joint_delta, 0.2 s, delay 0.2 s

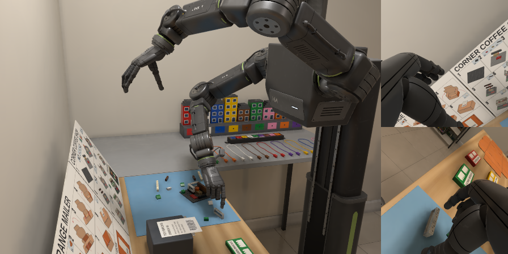R joints 53 42 -97 110 73 -38 -34, 327 -45 852, -2 0 -100, -12 99 0, 43, tips 13 2 104, 13 78 105, 5 37 62, -8 34 55, -18 32 50. L joints 124 12 -110 87 88 -69 76, 568 -22 1250, 0 0 -100, -100 0 0, 81, tips 13 10 103, 18 -89 104, 3 -90 105, -11 -90 102, -24 -88 86. Torso joints 835. Base. Camera 697 898 1412, -27 -92 -29, -96 27 1

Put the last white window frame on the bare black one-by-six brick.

R508444486450555483392500t500500500i500500500m500500500r500500500l500500499 L500500500501500500501500 B500500500
